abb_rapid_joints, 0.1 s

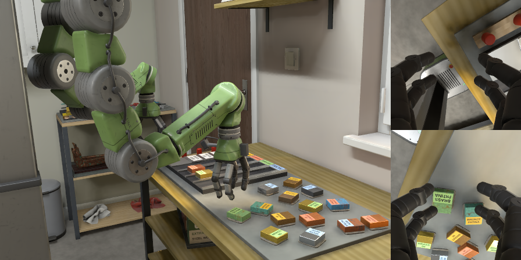R joints -12 1 3 111 115 152 95, 421 -132 80, 2 -1 -100, 84 54 1, 57, tips 19 -37 147, 18 37 147, -18 36 146, -18 -36 146. L joints 36 -29 64 73 127 139 -122, 363 402 113, 0 0 -100, 84 -54 0, 58, tips 18 38 147, 18 -37 147, -18 -37 147, -18 36 147. Torso joints 781. Base. Camera -93 -1053 498, 40 89 -23, 91 -42 -4
T_ROB_R: MoveAbsJ [-11.5,1.0,3.2,111.1,115.4,152.1,94.9], vmax, fine, tool0;
T_ROB_R: g_MoveTo 57.3;
T_ROB_R: Set_thumb [18.5,-36.7,146.6];
T_ROB_R: Set_index [18.4,36.6,146.7];
T_ROB_R: Set_middle [-18.4,36.2,146.2];
T_ROB_R: Set_ring [-18.4,-36.3,146.1];
T_ROB_L: MoveAbsJ [36.0,-28.6,64.3,72.7,127.0,138.7,-121.7], vmax, fine, tool0;
T_ROB_L: g_MoveTo 58.4;
T_ROB_L: Set_thumb [18.4,37.6,147.0];
T_ROB_L: Set_index [18.4,-36.7,146.6];
T_ROB_L: Set_middle [-18.4,-36.7,146.6];
T_ROB_L: Set_ring [-18.4,36.4,146.7];
Set_torso [781.0];
Set_base [0.0,0.0,0.0];

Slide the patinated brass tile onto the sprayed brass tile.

T_ROB_R: MoveAbsJ [-4.8,-0.5,2.7,112.3,116.4,151.6,97.4], vmax, fine, tool0;
T_ROB_R: Set_thumb [18.5,-36.3,146.6];
T_ROB_R: Set_index [18.4,37.0,146.7];
T_ROB_R: Set_middle [-18.4,36.1,146.1];
T_ROB_R: Set_ring [-18.4,-36.6,146.1];
T_ROB_L: MoveAbsJ [36.0,-28.6,64.2,72.7,127.0,138.7,-121.6], vmax, fine, tool0;
T_ROB_L: g_MoveTo 58.5;
T_ROB_L: Set_thumb [18.4,37.5,147.0];
T_ROB_L: Set_index [18.4,-36.5,146.9];
T_ROB_L: Set_middle [-18.4,-36.5,146.9];
T_ROB_L: Set_ring [-18.4,36.6,146.9];
